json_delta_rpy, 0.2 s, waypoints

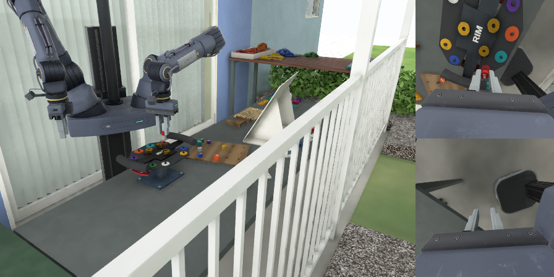R 321 -262 159, 0 0 -100, -96 28 0, 27. L 455 71 153, 0 0 -100, -72 -69 0, 17. Base. Camera 1523 -306 597, -81 43 -39, 47 88 0

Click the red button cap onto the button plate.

{"right": {"position": {"x": -0.1, "y": 0.0, "z": -0.5}, "rotation": {"roll": -0.1, "pitch": 0.0, "yaw": 0.0}}, "left": {"position": {"x": 0.0, "y": -7.6, "z": -5.9}, "rotation": {"roll": -0.1, "pitch": -0.2, "yaw": -0.2}, "grip": 0.00}}
